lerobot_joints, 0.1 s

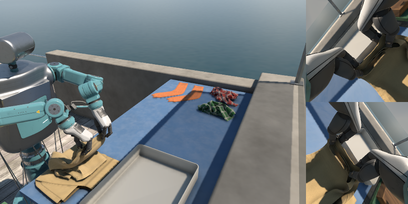R joints 112 25 -98 78 83 -66 38, 631 -106 162, -15 -5 -99, 94 30 -16, 0, tips 21 35 125, 21 52 126, 4 46 125. L joints 93 6 -66 66 52 -89 45, 633 13 162, -16 2 -99, -98 14 17, 0, tips 14 -36 125, 22 -50 126, 3 -49 125. Torso joints 229. Base. Camera 1242 -589 752, -44 78 -46, 88 48 -3
{"right_j1.pos": 111.7, "right_j2.pos": 25.1, "right_j3.pos": -98.1, "right_j4.pos": 77.5, "right_j5.pos": 83.4, "right_j6.pos": -65.9, "right_j7.pos": 38.0, "right_grip.pos": 0, "right_thumb_x.pos": 21.1, "right_thumb_y.pos": 34.6, "right_thumb_z.pos": 124.5, "right_index_x.pos": 21.2, "right_index_y.pos": 51.6, "right_index_z.pos": 126.0, "right_middle_x.pos": 4.2, "right_middle_y.pos": 45.8, "right_middle_z.pos": 125.0, "left_j1.pos": 93.2, "left_j2.pos": 5.7, "left_j3.pos": -65.5, "left_j4.pos": 66.1, "left_j5.pos": 52.3, "left_j6.pos": -88.6, "left_j7.pos": 44.6, "left_grip.pos": 0, "left_thumb_x.pos": 14.4, "left_thumb_y.pos": -36.1, "left_thumb_z.pos": 124.8, "left_index_x.pos": 21.5, "left_index_y.pos": -50.2, "left_index_z.pos": 125.6, "left_middle_x.pos": 2.7, "left_middle_y.pos": -48.8, "left_middle_z.pos": 124.6, "t1.pos": 228.5, "forward.pos": 0.0, "left.pos": 0.0, "turn_left.pos": 0.0}

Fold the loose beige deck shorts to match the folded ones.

{"right_j1.pos": 108.8, "right_j2.pos": 21.6, "right_j3.pos": -98.0, "right_j4.pos": 69.5, "right_j5.pos": 84.8, "right_j6.pos": -66.2, "right_j7.pos": 32.9, "right_grip.pos": 0, "right_thumb_x.pos": 20.3, "right_thumb_y.pos": 71.1, "right_thumb_z.pos": 106.7, "right_index_x.pos": 18.2, "right_index_y.pos": 24.2, "right_index_z.pos": 111.3, "right_middle_x.pos": 5.3, "right_middle_y.pos": 34.8, "right_middle_z.pos": 117.9, "left_j1.pos": 92.5, "left_j2.pos": 2.8, "left_j3.pos": -65.7, "left_j4.pos": 57.2, "left_j5.pos": 52.8, "left_j6.pos": -85.6, "left_j7.pos": 40.0, "left_grip.pos": 0, "left_thumb_x.pos": 19.7, "left_thumb_y.pos": -74.5, "left_thumb_z.pos": 105.1, "left_index_x.pos": 17.6, "left_index_y.pos": -24.8, "left_index_z.pos": 111.5, "left_middle_x.pos": 5.2, "left_middle_y.pos": -38.4, "left_middle_z.pos": 118.6, "t1.pos": 228.5, "forward.pos": 0.0, "left.pos": 0.1, "turn_left.pos": 0.0}
